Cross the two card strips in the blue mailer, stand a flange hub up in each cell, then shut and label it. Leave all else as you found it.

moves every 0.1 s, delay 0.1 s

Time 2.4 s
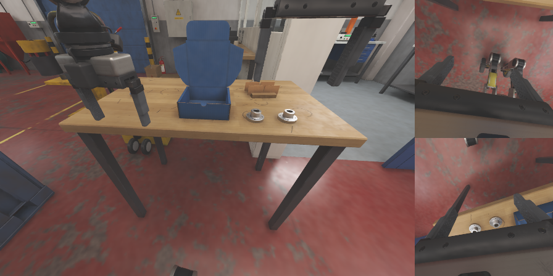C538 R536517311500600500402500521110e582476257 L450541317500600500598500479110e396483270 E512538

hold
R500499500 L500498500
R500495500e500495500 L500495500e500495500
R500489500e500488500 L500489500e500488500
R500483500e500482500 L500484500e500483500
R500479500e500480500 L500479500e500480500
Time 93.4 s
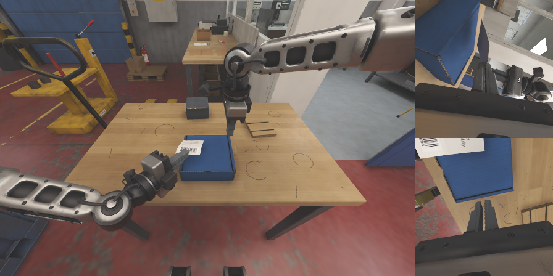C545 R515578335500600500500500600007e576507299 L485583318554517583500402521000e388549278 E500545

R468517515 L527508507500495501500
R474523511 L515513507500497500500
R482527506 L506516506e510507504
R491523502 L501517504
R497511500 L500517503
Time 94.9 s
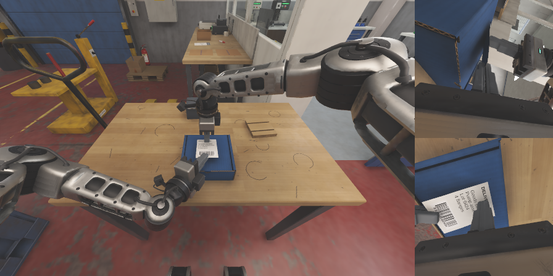C545 R498598343500600500500500600000e556521305 L498593322547518587500402521000e405560288 E500545

R500503500 L500500500500500500512
hold
hold
hold
hold
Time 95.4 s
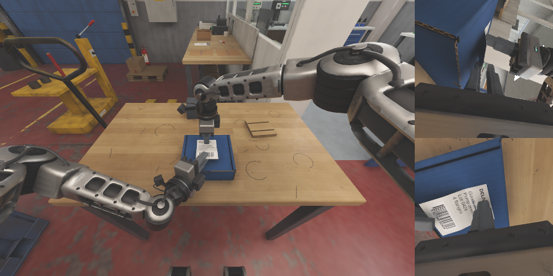C545 R498599343500600501500499600000e556522306 L498593322547518587500402521012e405560288 E500545

hold
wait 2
L500500499
L500500495
L500500490
L500499485
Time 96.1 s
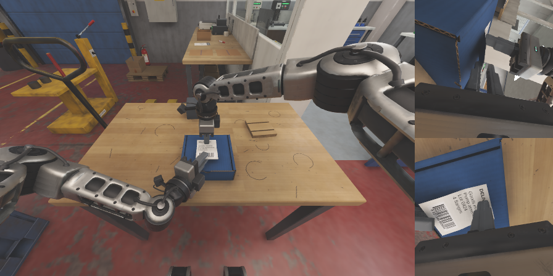C545 R498599343500600500500500600000e556522305 L498593322546518587500402521012e405560288 E500545

L500499484
L500498482
L500498483
L500499489
hold
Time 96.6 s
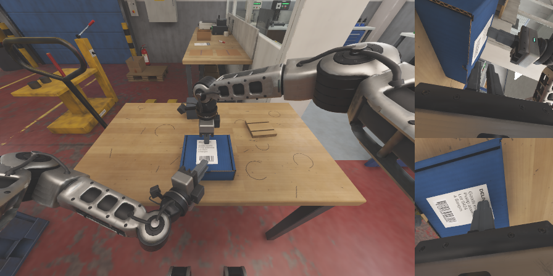C545 R498599343500600501500499600000e556522306 L498592313547518587500402521012e405564286 E500545

hold
hold
R500493496 L487493501
R500486489e505485498 L473486501500501500505
R500486479 L463484501500504500500
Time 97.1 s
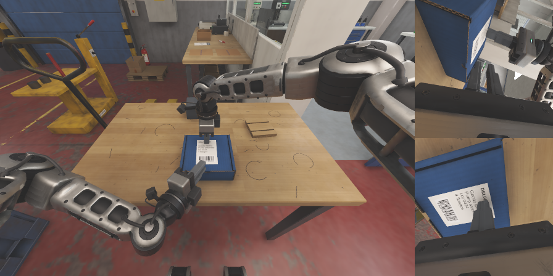C545 R498597342500600500500500600000e556521305 L494590312547518587500402521012e403563285 E500545

R500495472 L460487501500507500504
R501508480 L459490502500508500500
R500517492 L458491503501509500505
R500514499 L458490503501510500500
R500503500 L461492502500510500500
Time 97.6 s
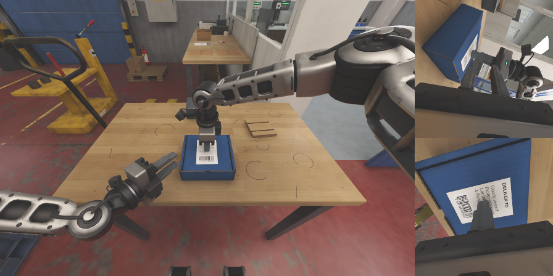C545 R498599333500600500500500600000e559517305 L472584313558518580502402520026e378544266 E500545

R500492497 L475496500
R500485491
R500487481
R501496473
R501508480 L500500500
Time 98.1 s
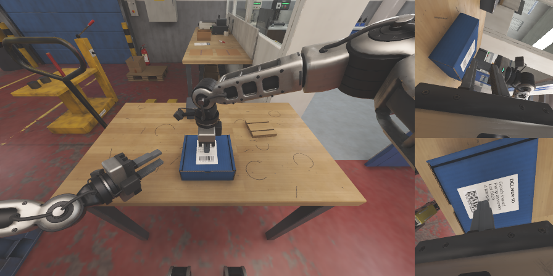C545 R498595327500600501500499600000e561514304 L464582313563518575504402520026e371537248 E500545

R500515492
R500513499
R499503500
R500488500 L500500500
R501476500
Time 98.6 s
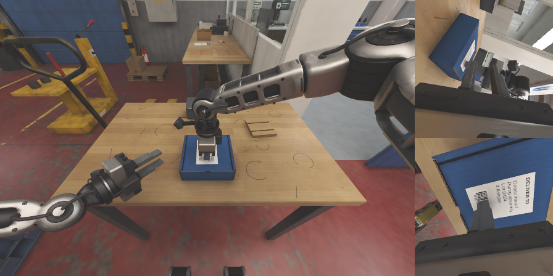C545 R498599324500600500500500600000e562515304 L464582313563518575504402520026e371537248 E500545

R507472502
R514473504e515482493
R523476506
R531481508499500500526
R534483509
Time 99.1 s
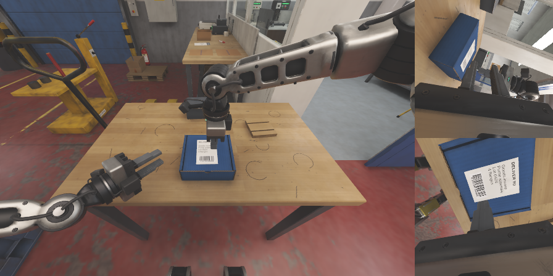C545 R506585326500600501500499600000e568508301 L464582313563518575504402520026e371537249 E500545

R535483509
R534483509
R532485509
R521491505
hold
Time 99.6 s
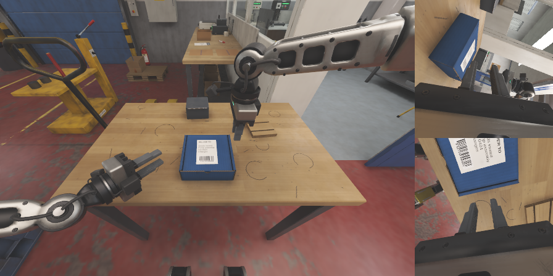C545 R523577330500600500500500600026e583505295 L464582313563518575504402520026e371537249 E500545

hold
hold
hold
hold
hold
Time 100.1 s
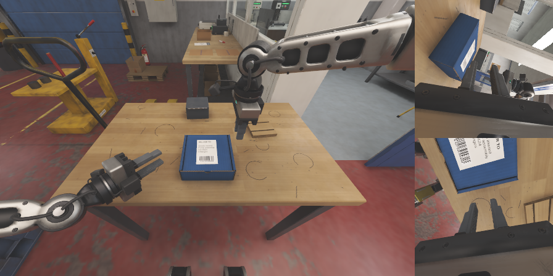C545 R524576330500600500500500600026e584505295 L464582313563518575504402520026e371537249 E500545

hold
hold
hold
hold
hold
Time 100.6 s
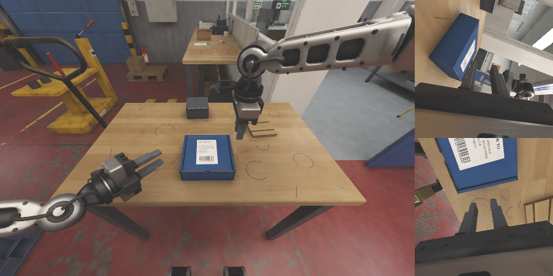C545 R524576330500600500500500600026e584505295 L464582313563518575504402520026e371537249 E500545

done
